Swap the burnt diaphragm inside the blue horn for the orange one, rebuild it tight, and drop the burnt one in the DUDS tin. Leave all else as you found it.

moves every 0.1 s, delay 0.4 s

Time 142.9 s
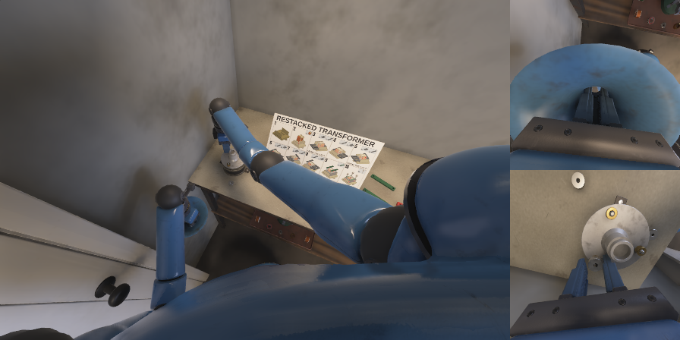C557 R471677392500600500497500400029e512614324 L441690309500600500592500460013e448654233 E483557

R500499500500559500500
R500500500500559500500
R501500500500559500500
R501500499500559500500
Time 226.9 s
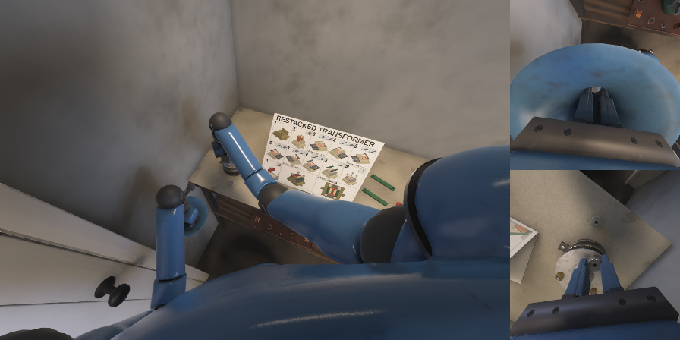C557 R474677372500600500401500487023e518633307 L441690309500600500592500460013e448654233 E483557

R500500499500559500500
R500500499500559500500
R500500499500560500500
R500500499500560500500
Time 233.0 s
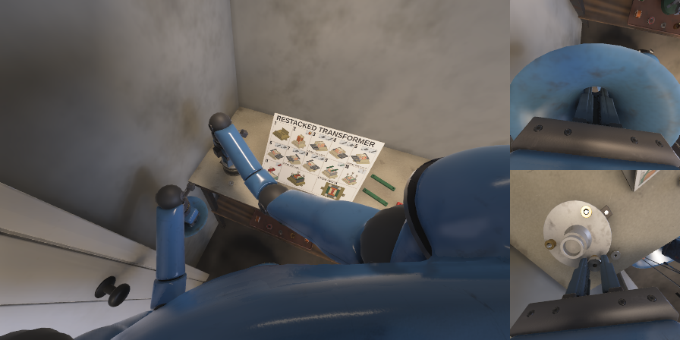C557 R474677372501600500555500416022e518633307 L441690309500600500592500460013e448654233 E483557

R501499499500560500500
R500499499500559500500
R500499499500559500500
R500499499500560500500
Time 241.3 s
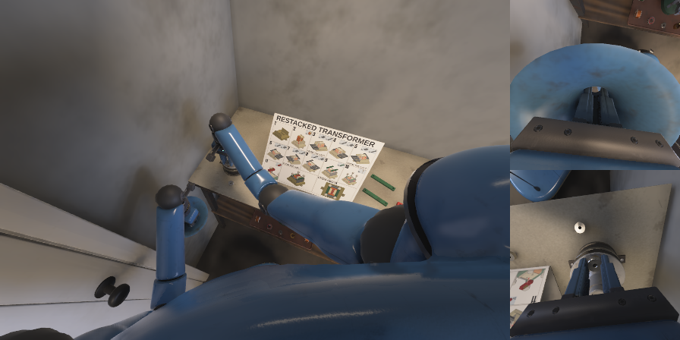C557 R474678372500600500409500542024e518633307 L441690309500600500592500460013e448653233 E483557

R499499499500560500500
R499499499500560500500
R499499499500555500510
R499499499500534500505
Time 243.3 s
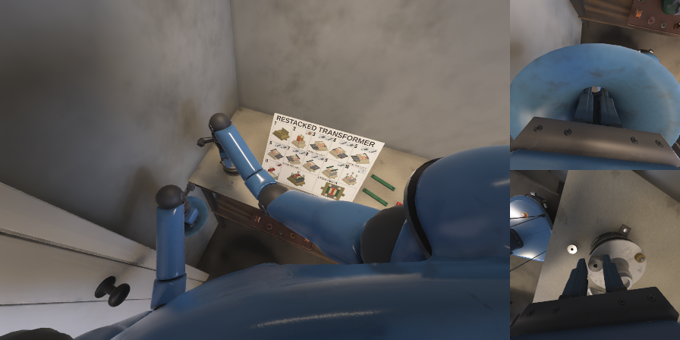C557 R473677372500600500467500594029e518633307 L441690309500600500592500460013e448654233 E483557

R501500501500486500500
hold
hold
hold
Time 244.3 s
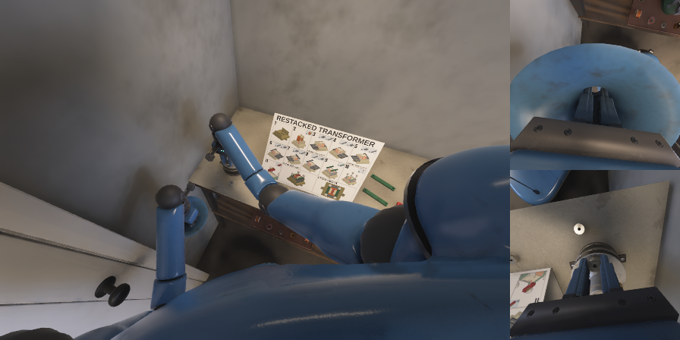C557 R474677372500600500407500536022e518633307 L441690309500600500592500460013e448654233 E483557

R501499500500551500500
R501499500500551500500
R501499500500552500500
R501499500500552500510
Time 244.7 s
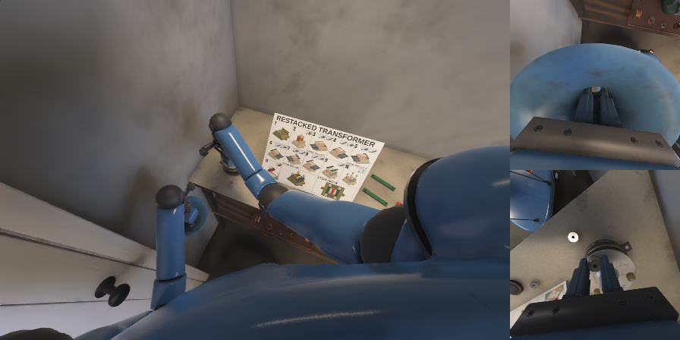C557 R474677372500600500436500577022e518633307 L441690309500600500592500460013e448654233 E483557

R500499499500551500507
R500499499500548500500
R500499498500530500500
R500499499500511500500
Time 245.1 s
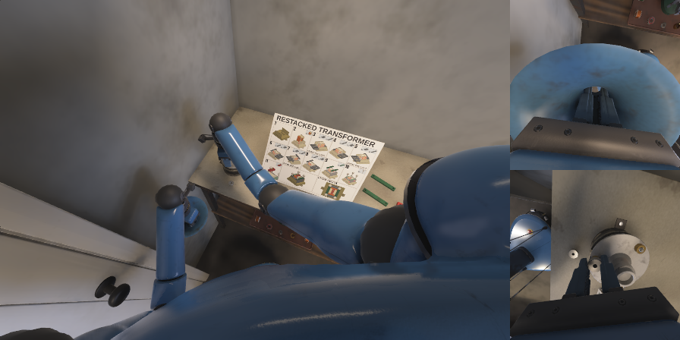C557 R474677372500600500519500598022e518633307 L441690309500600500592500460013e448654233 E483557

R500500499
hold
hold
hold
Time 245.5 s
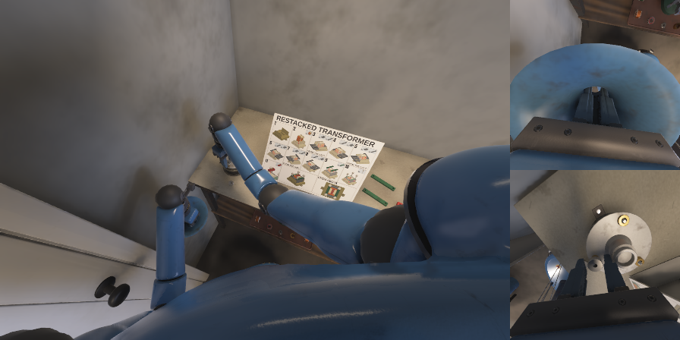C557 R473677372500600500568500574030e518633307 L441690309500600500592500460013e448654233 E483557

R500493500
R500486500
R500481500
R500479499500497500507
R500481498500486500500
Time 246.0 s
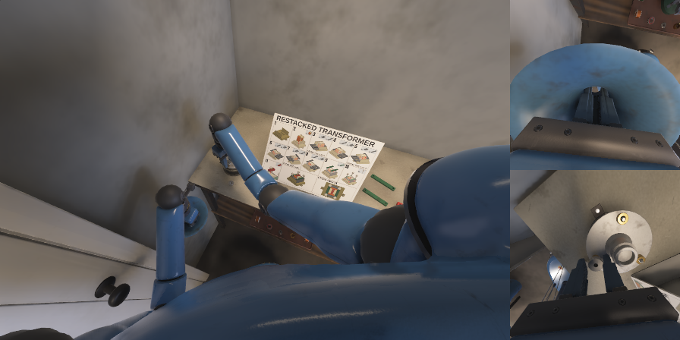C557 R473677372500600500568500573029e518633307 L441690309500600500592500460013e448654233 E483557

R501485496501472500500
R501491495501458500500
R500497495502450500500
R500500495502446501500
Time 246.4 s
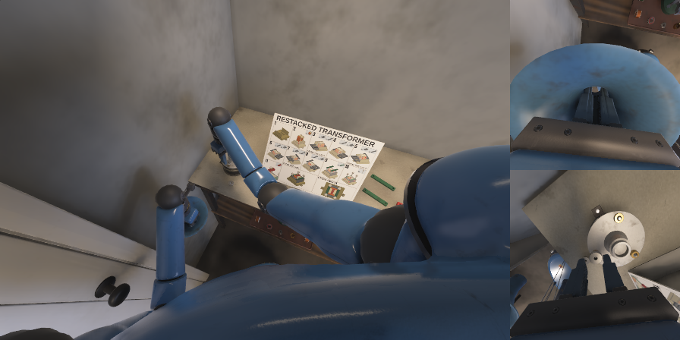C557 R473670372500600500567500575029e517632308 L441690309500600500592500460013e448654233 E483557

R500500495503445500500
R501500496504445500500
R501501495503445499500
R501501494502445498500
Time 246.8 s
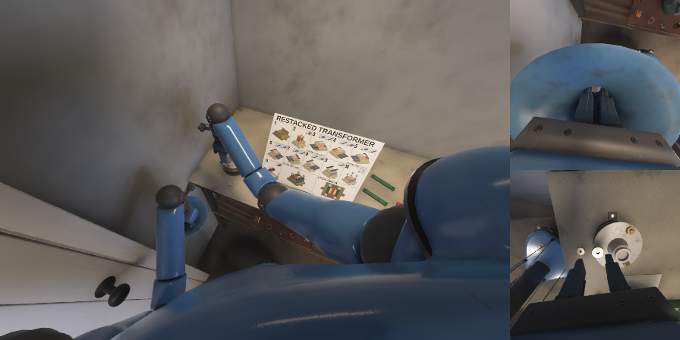C557 R473666370499600502505498600036e518633307 L441690309500600500592500460013e448654233 E483557

R500501494502445498500
R500502495502445498500
R501502494502445497500
R501502494502445497500
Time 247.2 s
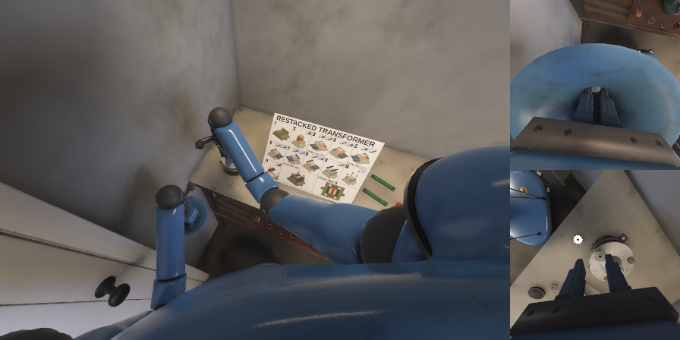C557 R474666368497600505437494578036e519635304 L441690309500600500592500460013e448654233 E483557

R501502494502445497500
R501502495503445498500
R501502495504445498500
R501503494504445497500
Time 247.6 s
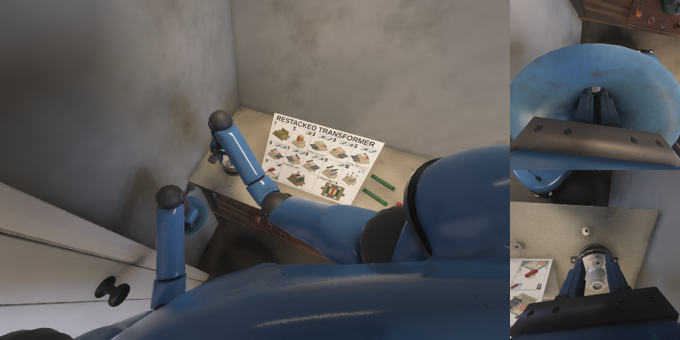C557 R474667366496600505400496506036e520637302 L441690309500600500592500460013e448654233 E483557

R500502494503445497500
R500502494502445497500
R501503494503445496500
R501503495503445496500
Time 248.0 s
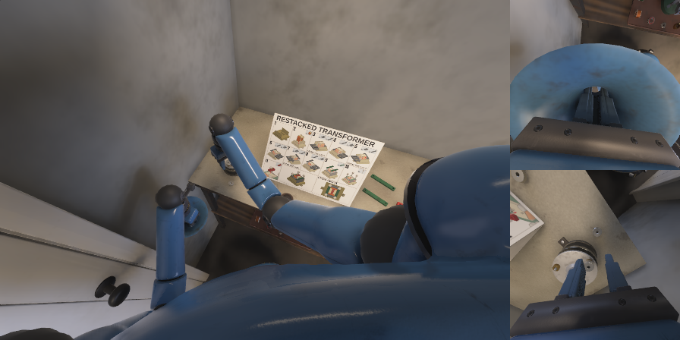C557 R474668363496600506429501430036e521639300 L441690309500600500592500460013e448654233 E483557

R500502495502446496500
R501503495501447496500
R501504495501449496500
R501509495499460496500
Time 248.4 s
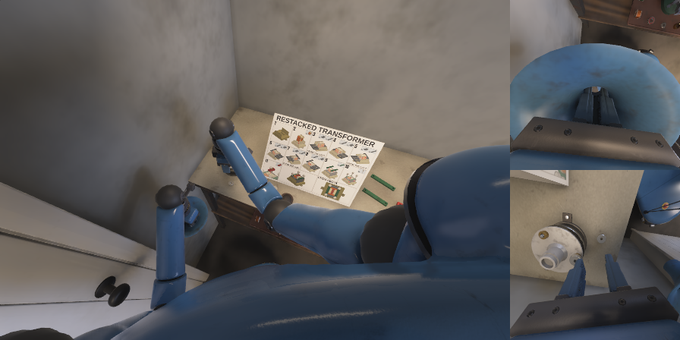C557 R475669361495600506504507400036e522640298 L441690309500600500592500460013e448654233 E483557

R502514495497474497500
R502521497497487497500
R501526499498496498500
R500528499
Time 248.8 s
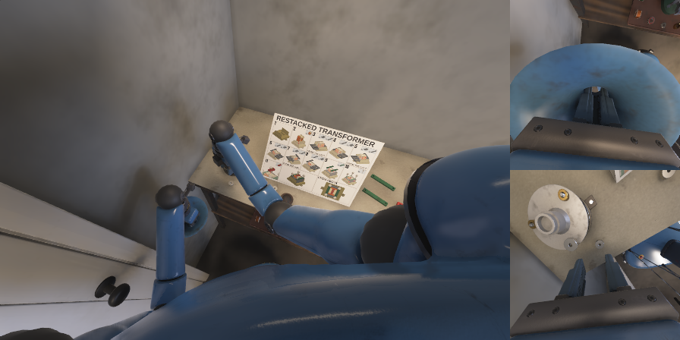C557 R475671359497600505575506434036e522641297 L441690309500600500592500460013e448654233 E483557

R500528499
R500525500500501500500
R500519500
R500511500
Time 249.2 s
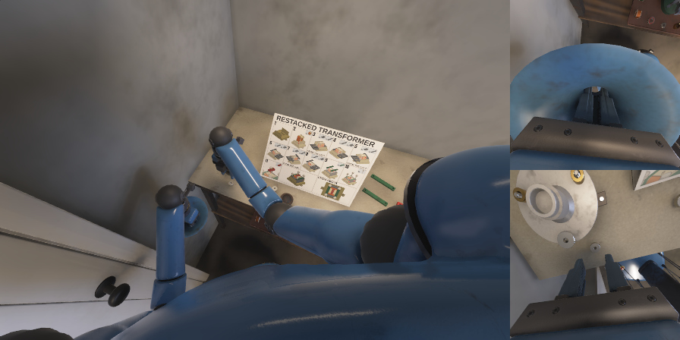C557 R475681358500600500589500454036e523641296 L441690309500600500592500460013e448654233 E483557

hold
hold
hold
R501508499
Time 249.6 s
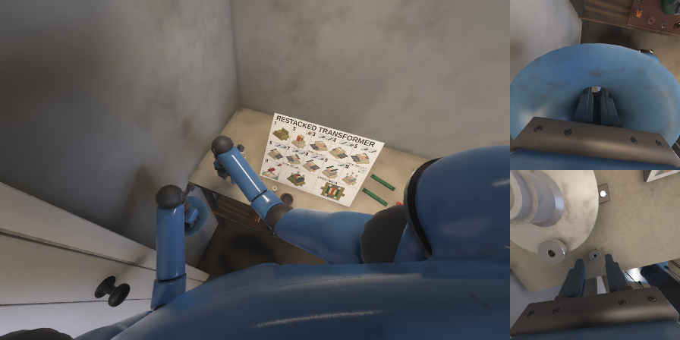C557 R475691358500600500589500454036e524642295 L441690309500600500592500460013e448654233 E483557

R501515500
R500514500
R500509500
R500505500
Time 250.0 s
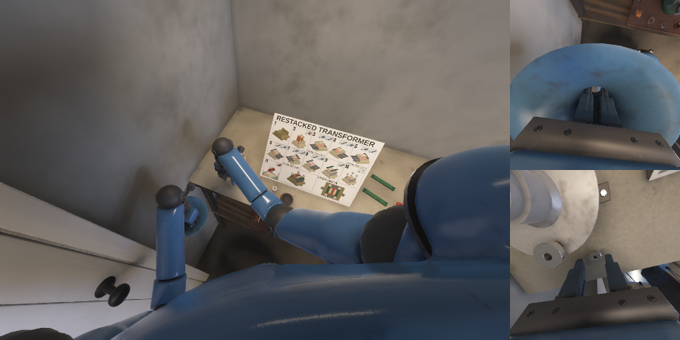C557 R475693357500600500589500453036e524642295 L441690309500600500592500460013e448654233 E483557

R500503500
R500501500
hold
R500500500500500500464
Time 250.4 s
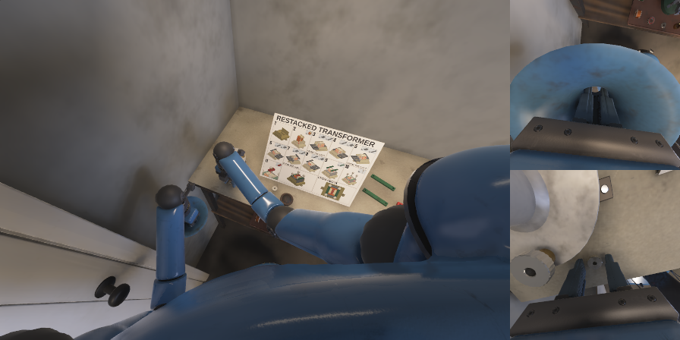C557 R475698357500600500589500453036e524642294 L441690309500600500592500460013e448654233 E483557

hold
R500500500
hold
hold
hold
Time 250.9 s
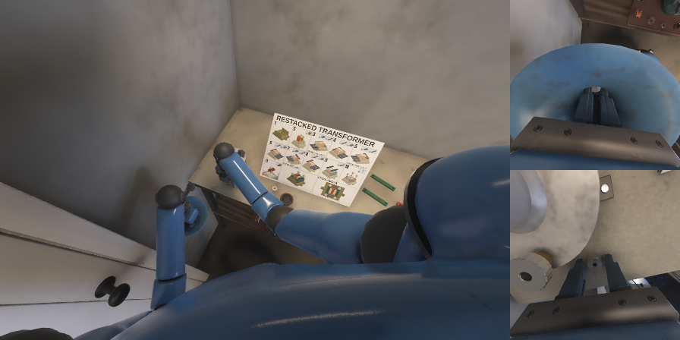C557 R475698358500600500589500453036e524642294 L441690309500600500592500460013e448654233 E483557

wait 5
R501501499
hold
hold
R501487500
R501473500
R500465500
R500462499
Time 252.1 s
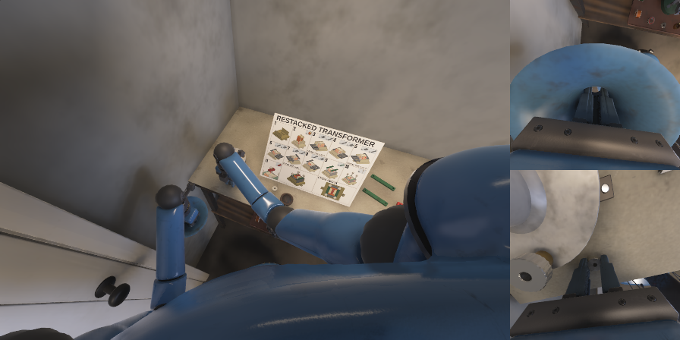C557 R475698358500600500589500453022e524642294 L441690309500600500592500460013e448654233 E483557

R499460500500500501500
R500461503501499501500
R506466514504494502500
R513471526505488503500
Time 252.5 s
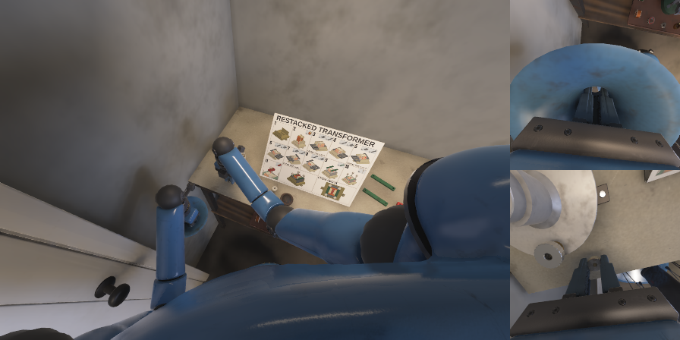C557 R476689357500600500588500453022e524642295 L441690309500600500592500460013e448654233 E483557

R519478537503483501500
R523484544501480498500
R524492542497480497500
R521499535495482496500
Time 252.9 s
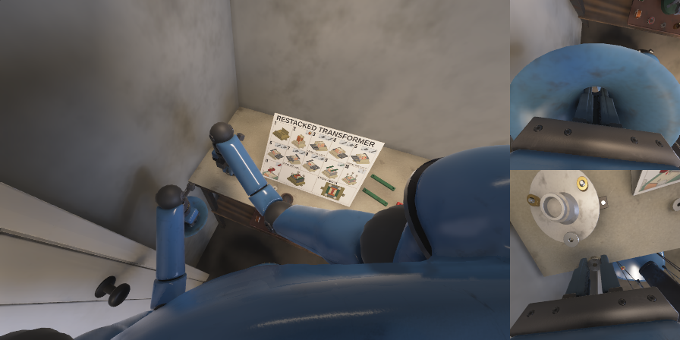C557 R476672360498600503590503457022e523640298 L441690309500600500592500460013e448654233 E483557

R514508523497488497500
R507516512500494499500
R502518504501497500500
R500515501
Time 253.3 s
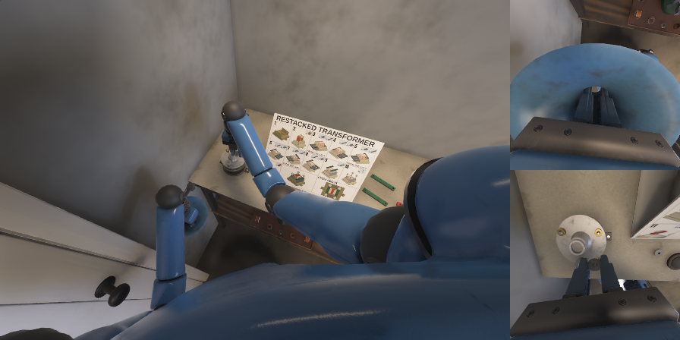C557 R486665377498600503599503484022e523633310 L441689309500600500592500460013e448654233 E483557

R500508500
hold
hold
R500500499
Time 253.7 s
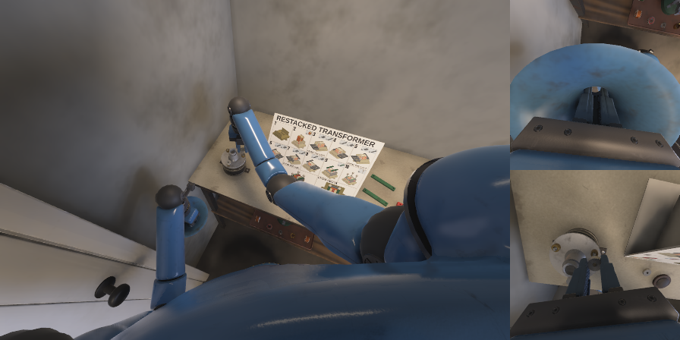C557 R490671384500600500600500496022e524630314 L441690309500600500592500460013e448654233 E483557

hold
hold
R500502499
R499506499
R499508500
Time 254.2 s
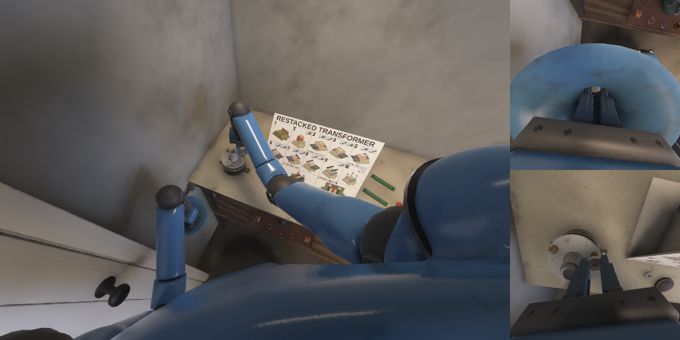C557 R490673384500600500600500496022e524631314 L441690309500600500592500460013e448654233 E483557

R500506500
R501503500
hold
hold
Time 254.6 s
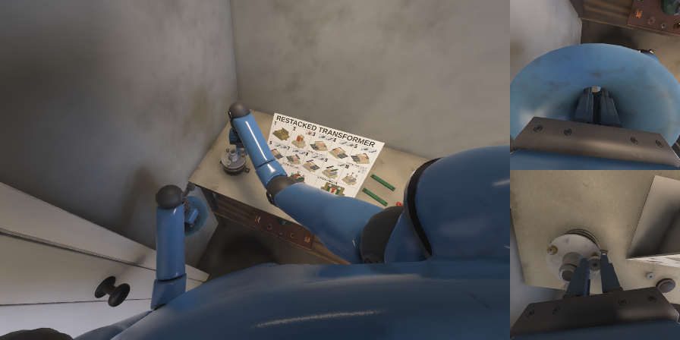C557 R489675384500600500600500496022e524631314 L441690309500600500592500460013e448654233 E483557

R500501499500524500500
R500501500500548500500
R500501500500556500500
R500501500500557500500
R500501500500557500500
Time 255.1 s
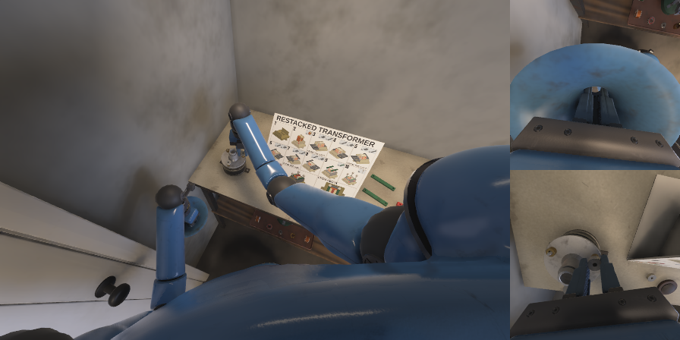C557 R489676384500600500600500496022e524631314 L441690309500600500592500460013e448654233 E483557

R500501500500557500500
R500501500500557500500
R500501500500557501500
R500501500500557501500
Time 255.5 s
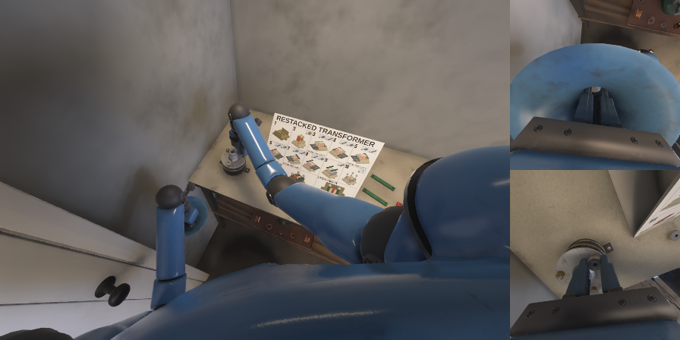C557 R489676384500600500560500420022e524631314 L441690309500600500592500460013e448654233 E483557

R500501500500557500500
R501501500500557500500
R501501500500556500500
R501501500500556500500
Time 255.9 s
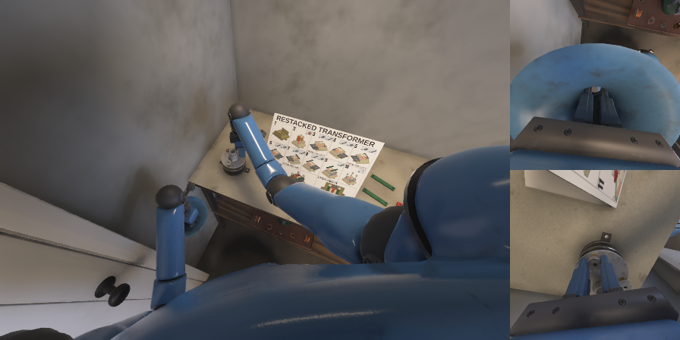C557 R489676385500600500490500401022e524631314 L441690309500600500592500460013e448654233 E483557

R501501500500557500500
R501501500500557500500
R501501499500557500500
R501501499500557500500
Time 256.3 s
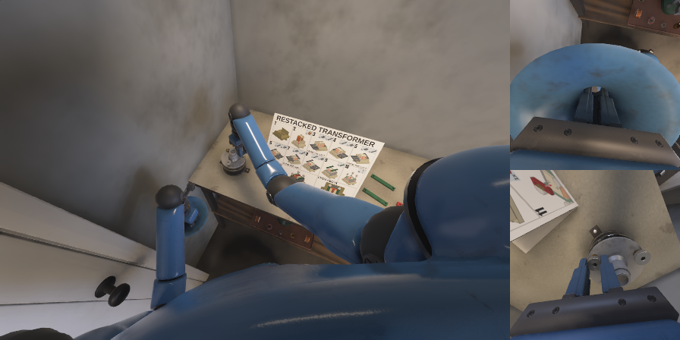C557 R489676385500600500418500442022e524631314 L441690309500600500592500460013e448654233 E483557

R501501499500557500500
R501501499500556500500
R500501499500556500500
R500501499500557500500
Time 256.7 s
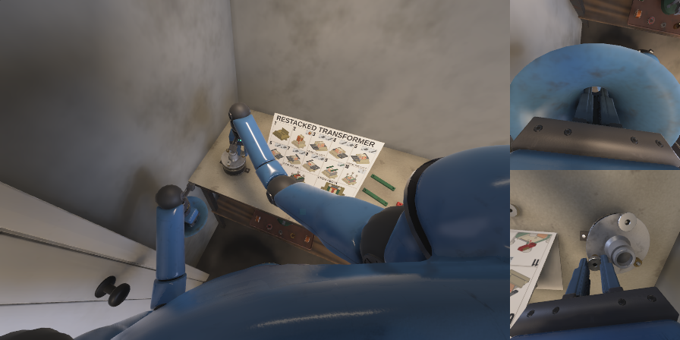C557 R490676385500600500403500524022e524631314 L441690309500600500592500460013e448654233 E483557

R500501499500557500500
R500501499500557500500
R500501499500556500510
R501500500500556500507
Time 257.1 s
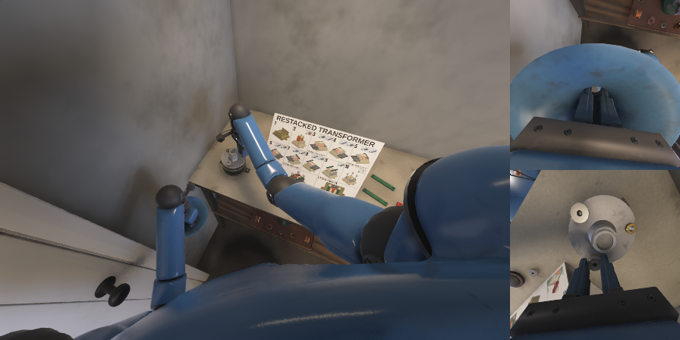C557 R490676385500600500454500589022e524631314 L441690309500600500592500460013e448654233 E483557

R501500500500553500500
R501499501500533500500
R501499501500508500500
R500499500500477500500
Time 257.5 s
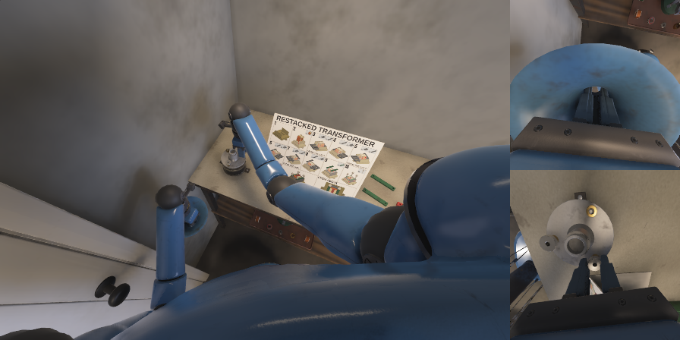C557 R490677384500600500537500593022e524631314 L441690309500600500592500460013e448654233 E483557

R500500499500453500500
R500500499500443500500
R500500499500441500500
R500499500500440500500
